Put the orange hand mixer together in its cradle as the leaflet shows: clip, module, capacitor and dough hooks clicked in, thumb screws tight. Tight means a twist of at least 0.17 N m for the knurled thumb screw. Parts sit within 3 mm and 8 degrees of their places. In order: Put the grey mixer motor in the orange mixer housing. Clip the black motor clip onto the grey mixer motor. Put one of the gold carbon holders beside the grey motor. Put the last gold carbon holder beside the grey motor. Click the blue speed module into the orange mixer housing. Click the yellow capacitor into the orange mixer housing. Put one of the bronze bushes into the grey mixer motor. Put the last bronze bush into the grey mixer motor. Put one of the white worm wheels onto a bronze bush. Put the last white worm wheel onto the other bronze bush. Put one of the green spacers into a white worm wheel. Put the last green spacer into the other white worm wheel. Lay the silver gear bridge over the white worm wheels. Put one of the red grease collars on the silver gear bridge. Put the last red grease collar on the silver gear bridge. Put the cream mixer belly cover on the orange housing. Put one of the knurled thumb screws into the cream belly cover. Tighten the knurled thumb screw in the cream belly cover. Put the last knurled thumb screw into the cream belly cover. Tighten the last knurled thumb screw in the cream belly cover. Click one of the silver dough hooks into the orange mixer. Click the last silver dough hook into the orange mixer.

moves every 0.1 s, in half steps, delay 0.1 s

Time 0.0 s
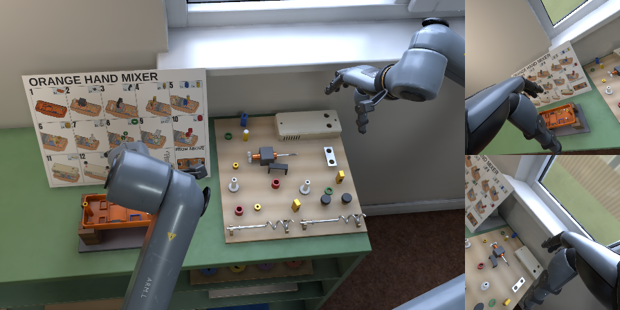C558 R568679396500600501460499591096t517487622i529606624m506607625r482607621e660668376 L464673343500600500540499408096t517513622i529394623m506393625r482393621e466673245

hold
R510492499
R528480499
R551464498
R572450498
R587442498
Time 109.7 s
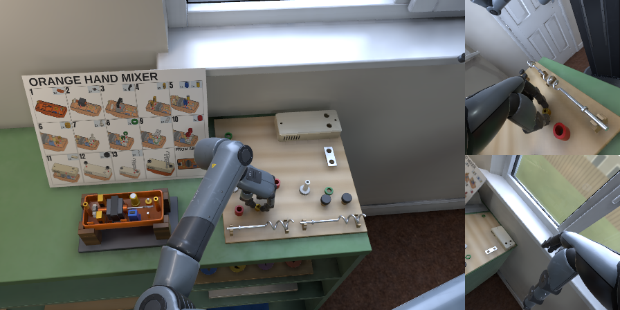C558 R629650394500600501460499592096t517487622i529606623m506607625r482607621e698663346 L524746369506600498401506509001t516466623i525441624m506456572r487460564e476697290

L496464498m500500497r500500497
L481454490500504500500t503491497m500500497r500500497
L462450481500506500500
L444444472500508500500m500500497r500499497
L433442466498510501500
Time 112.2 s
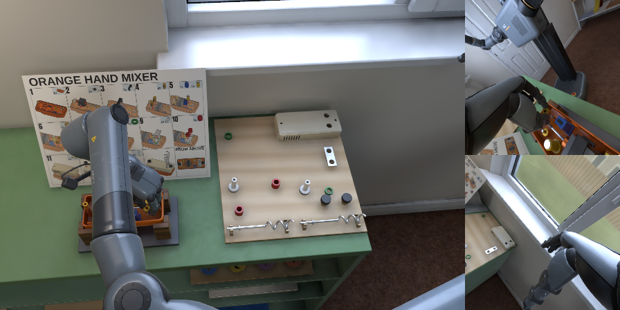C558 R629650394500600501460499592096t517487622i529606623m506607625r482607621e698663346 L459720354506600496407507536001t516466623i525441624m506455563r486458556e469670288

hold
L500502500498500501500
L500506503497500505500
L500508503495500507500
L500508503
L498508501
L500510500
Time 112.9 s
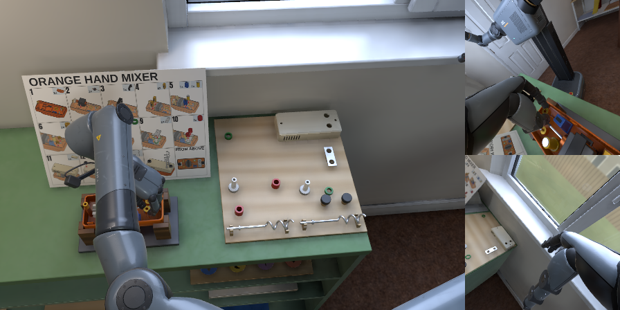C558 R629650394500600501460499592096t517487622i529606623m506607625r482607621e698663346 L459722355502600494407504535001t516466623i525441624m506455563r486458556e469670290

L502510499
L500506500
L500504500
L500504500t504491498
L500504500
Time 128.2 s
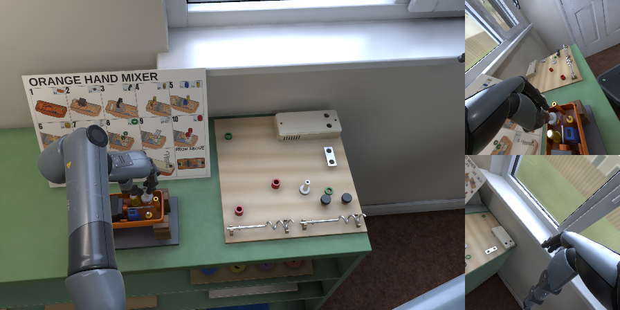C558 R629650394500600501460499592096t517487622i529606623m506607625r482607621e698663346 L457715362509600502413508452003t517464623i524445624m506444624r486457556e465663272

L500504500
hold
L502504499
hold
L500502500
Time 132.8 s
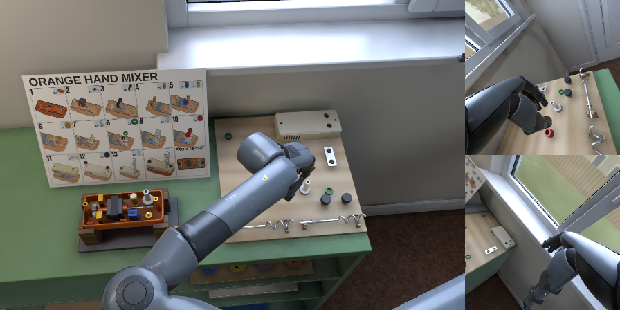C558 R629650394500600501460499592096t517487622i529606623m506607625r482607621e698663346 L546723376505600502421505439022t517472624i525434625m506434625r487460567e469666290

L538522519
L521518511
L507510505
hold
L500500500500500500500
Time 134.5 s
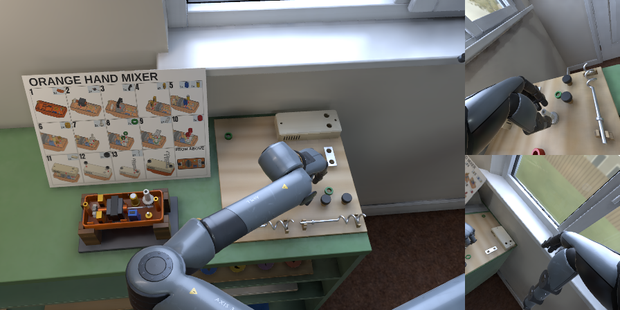C558 R629650394500600501460499592096t517487622i529606623m506607625r482607621e698663346 L555737380504600503422506438022t517472624i525434625m506434625r487460567e474674299

hold
L500500500
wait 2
Lt499497500i500504500m500503500
Lt499495500i499506500m500505500
Lt500495500i499506500m500505500
Lt500495500i499507500m500505500
Lt500495500i499507500m500505500
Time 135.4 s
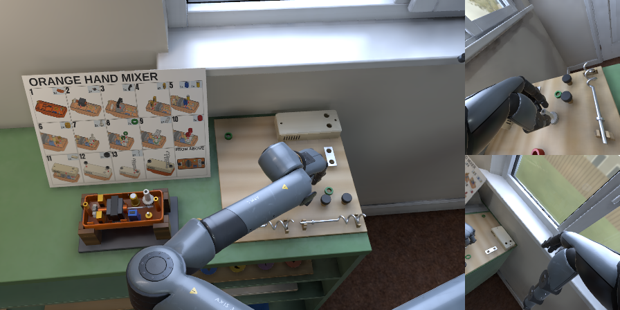C558 R629650394500600501460499592096t517487622i529606623m506607625r482607621e698663346 L555737380504600503422506438013t517468624i525439625m506438625r487460567e474674299

Lt500495500i499507499m500505500
Lt500500499i500502499m500505500
Lt501496499i500504499m500501499
Lt501491497i500505498m500502498r500500499
Lt501488497i499506498m500502498r500500497
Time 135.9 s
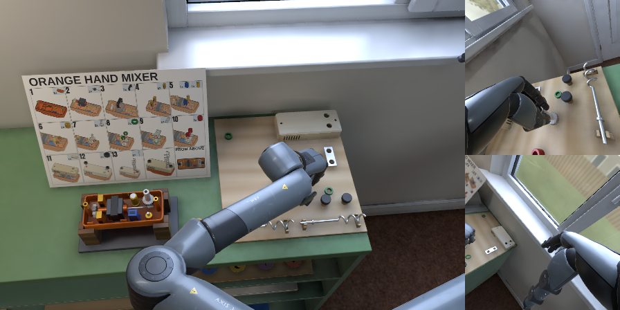C558 R629650394500600501460499592096t517487622i529606623m506607625r482607621e698663346 L555737380504600503422506438006t516467624i524444625m506444625r487460567e474674299

L500498500t501490497
L499482498m500504498r500500497
L492464494r500500497
L473462478500498500500r500500497
L450470461500496500500
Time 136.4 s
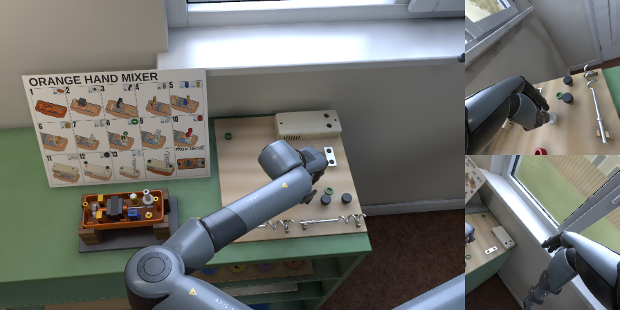C558 R629650394500600501460499592096t517487622i529606623m506607625r482607621e698663346 L554734380505600503422506438004t516464623i524445625m506442624r487460563e473672298

L431474446500496500500r500500497
L420474440500496500500t501490497i500506498m500505498e469458407
L418476437t501489497m500506498r500499497e476456404
L420476437497496500500i499507498e485454401
L419476438497496500500t502488496
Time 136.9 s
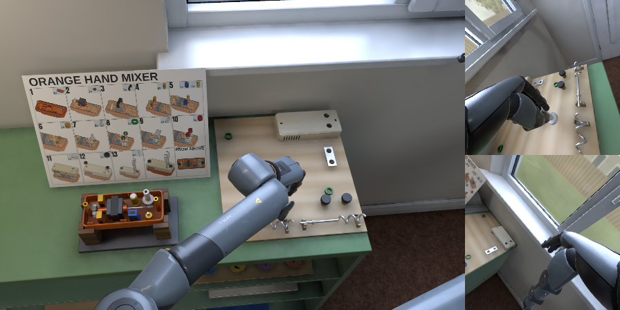C558 R629650394500600501460499591096t517487622i529606623m506607625r482607621e698663346 L536726366504600505424506435003t516464623i524446625m506443624r487459558e466663277

L416476438498496501500m500506497r500499499
L413476441i500506498
L411476448497496500500
L405476456
L403478463499496498500
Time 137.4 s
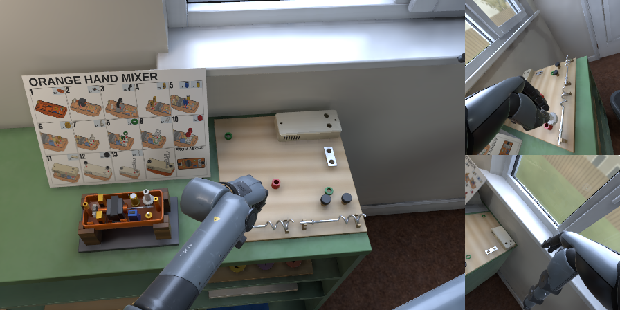C558 R629650394500600501460499591096t517487622i529606623m506607625r482607621e698663346 L514720351504600504427506432003t517464623i524446625m506443624r487458557e467652251

L400478474
L398478484498496501500
L394480498498496501500
L396482512497496500500
L399486522497496500500t501490497i500505498r500499500
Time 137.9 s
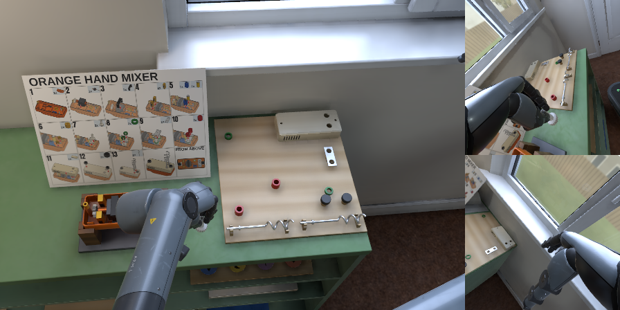C558 R629650394500600501460499592096t517487622i529606623m506607625r482607621e698663346 L487714345504600504429506430003t517463623i524446625m506443624r487458557e471647241

L403488529500496500500t500491497m500505498
L413492528500496500500t501490497
L429498522t501488496i500506498m500506497
L448506517e493510528
L464512510500498503500e494504524
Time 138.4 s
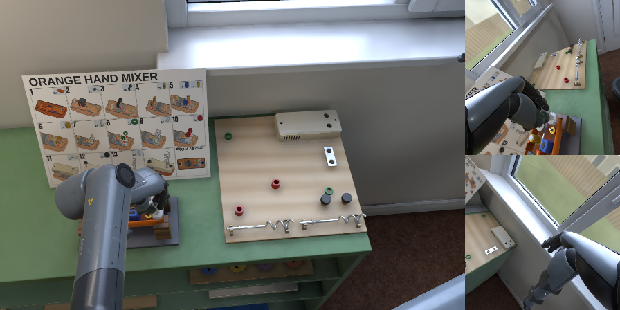C558 R629650394500600501460499592096t517487622i529606623m506607625r482607621e698663346 L463711351505600504431506427003t516464623i524446625m506443624r486457557e467652250

L481508506t501490497i500505498m500505498
L496502501t501492498i500504499m500504498
hold
hold
hold
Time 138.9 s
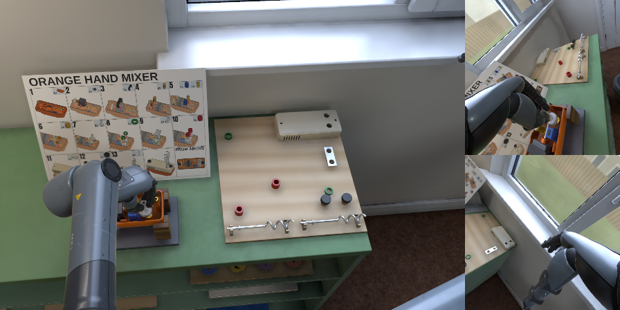C558 R629650394500600501460499592096t517487622i529606623m506607625r482607621e698663346 L458713353504600504432505427003t516464624i524446625m506443624r486457557e466653253

hold
hold
L500500500499500498500
L501502502499500496500
L500506503498502494500
L500506503498502494500
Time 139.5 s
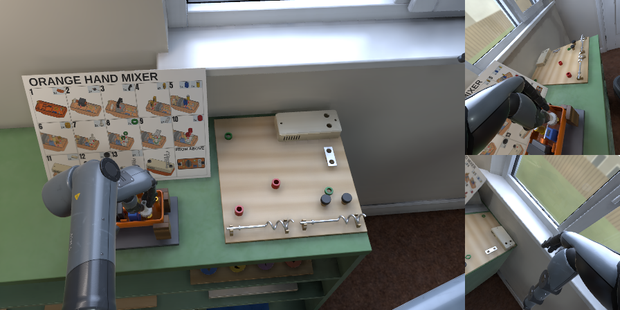C558 R629650394500600501460499592096t517487622i529606623m506607625r482607621e698663346 L458713353506600503432506427003t516464624i524446625m506443624r486457557e466653254

L501506502498500494500
hold
L500504500
L500504500
L500504500
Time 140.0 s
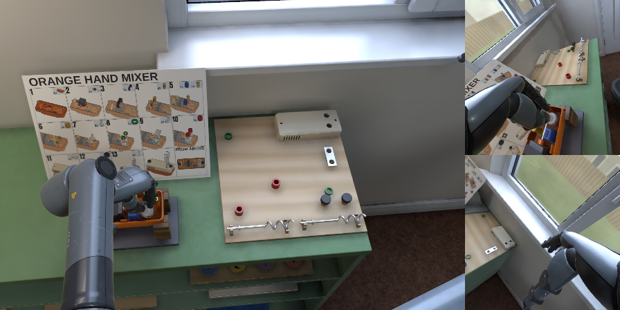C558 R629650394500600501460499592096t517487622i529606623m506607625r482607621e698663346 L458715353509600501432507427003t516464624i524446625m506443624r486457557e466654256

L500504500
hold
L500502500
L500504500
L500508500
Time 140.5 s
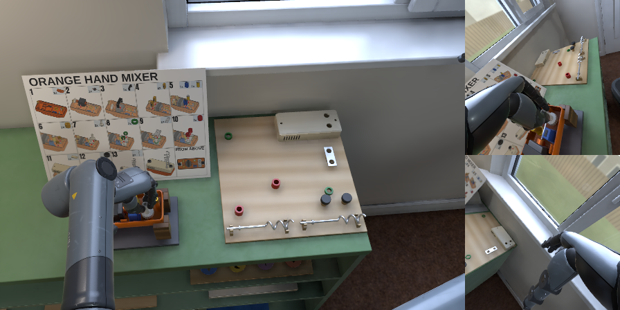C558 R629650394500600501460499592096t517487622i529606623m506607625r482607621e698663346 L458716353509600501432507427003t516464624i524446625m506443624r486457557e466654256

L500510500
L500510500
L500508500
hold
hold
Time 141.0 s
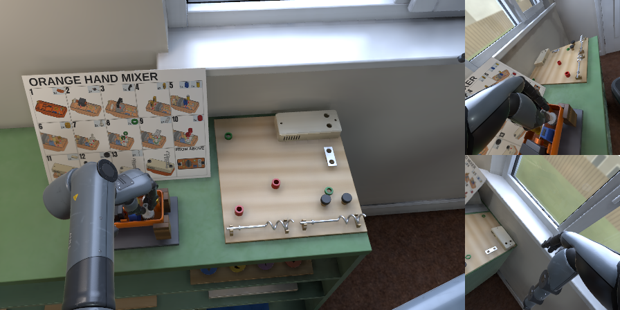C558 R629650394500600501460499592096t517487622i529606623m506607625r482607621e698663346 L458718353509600502432507427003t516464624i524446625m506443624r486457557e466655256

Lt501490497m500505498
Lt501491497i500504498m500504498
Lt501490497m500505498
Lt501489497i500505498
Lt501492498i500504499
hold
Lt501496499i500502499m500502499
Lt500499500i500500499m500501500
Lt500501500i500499500m500499500
Lt500501500i500498500m500498500
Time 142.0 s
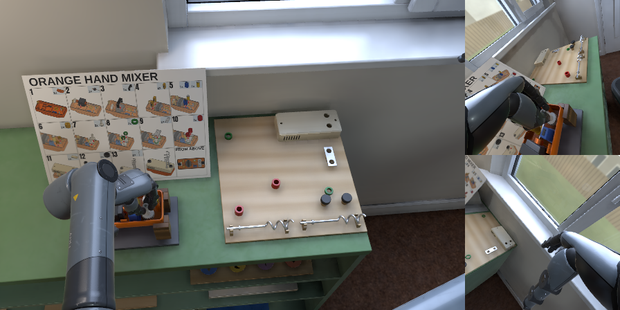C558 R629650394500600501460499592096t517487622i529606623m506607625r482607621e698663346 L458718353509600501432507427004t516465624i524445625m506442624r486457557e466655256

Lt500502500i500498500m500497500
Lt500503500i500497500m500497500
Lt500503500i500496500m500497500
Li501495500m500499500r500501503
Lr500502506
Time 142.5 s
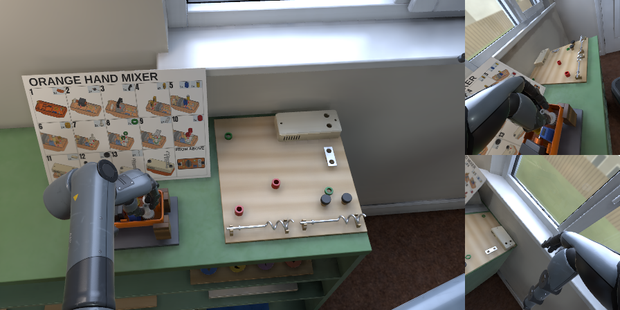C558 R629650394500600501460499592096t517487622i529606623m506607625r482607621e698663346 L458718353509600501432507427012t516468624i525442625m506438624r486457557e466655256

Lr500503507
L500492500t501500500r500501506
L500478500r500500504
L505466506
L514466519
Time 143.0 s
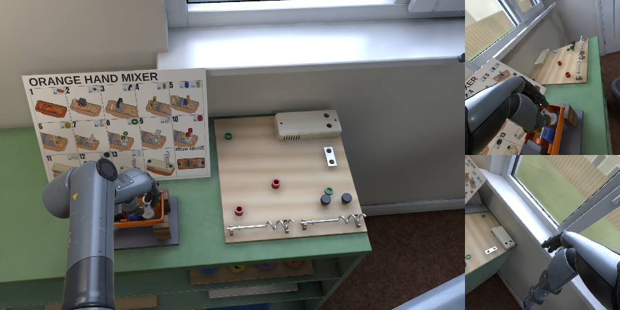C558 R629650394500600501460499592096t517487622i529606623m506607625r482607621e698663346 L458716353509600501432507427014t517469624i525438625m506438624r487459565e466655256

L519472528
L519484528
L513492521
hold
hold
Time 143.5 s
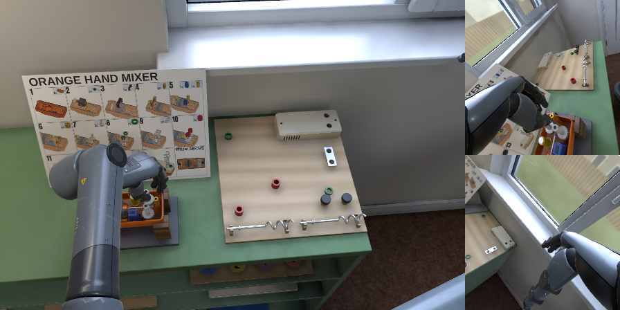C558 R629650394500600501460499592096t517487622i529606623m506607625r482607621e698663346 L462710359509600501432507427014t517469624i525438625m506438624r487459566e466655259

hold
hold
hold
Lt500504501i501494502m500503498
L500500500t499518502i502480503m500514486
Lt499533501i503466501m500518469r500500501
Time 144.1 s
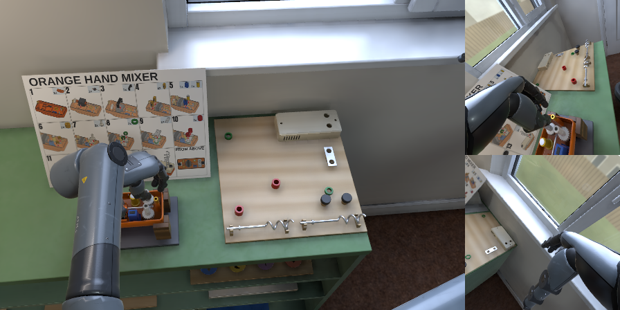C558 R629650394500600501460499592096t517487622i529606623m506607625r482607621e698663346 L462710359509600501432507427015t517469624i525436625m506439624r487459566e466655259

Lt500537497i503466497m500512460
Lt501527496i502477496m500503469
Lm500500483
Lm500500493
hold
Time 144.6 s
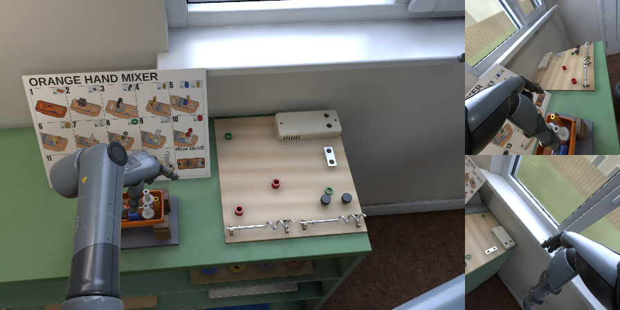C558 R629650394500600501460499592096t517487622i529606623m506607625r482607621e698663346 L462710359509600501432507427068t517511623i529396624m506456578r487459567e465655259

hold
hold
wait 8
L515500502500496500500t500491502i500503501
L534500508500490500500t500485502i499509501
L560512514500480503500t500484497i499511500
